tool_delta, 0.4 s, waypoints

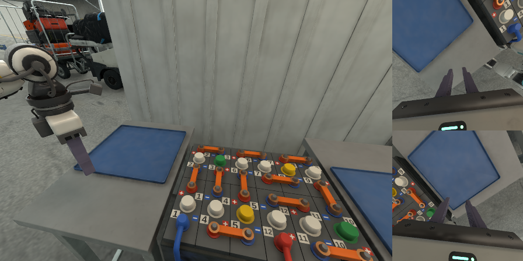R 553 311 166, 0 100 0, 57 0 -82, 50. L -296 312 306, 0 100 0, 73 0 -68, 30. Base. Camera 463, 0 54 84, 100 0 0

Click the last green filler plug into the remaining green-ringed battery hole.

done
